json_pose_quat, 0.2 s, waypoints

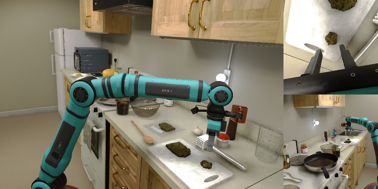R 466 -662 1023, 0 0 -100, 92 40 0, 43. Camera -278 -956 1442, 70 65 -28, 69 -72 6
{"arm": {"position": [0.466, -0.662, 1.023], "rotation": [0.002, -0.550, -0.835, 0.000], "gripper": 0.043}}

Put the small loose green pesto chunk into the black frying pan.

{"arm": {"position": [0.466, -0.662, 1.005], "rotation": [0.000, -0.597, -0.802, -0.001], "gripper": 0.067}}
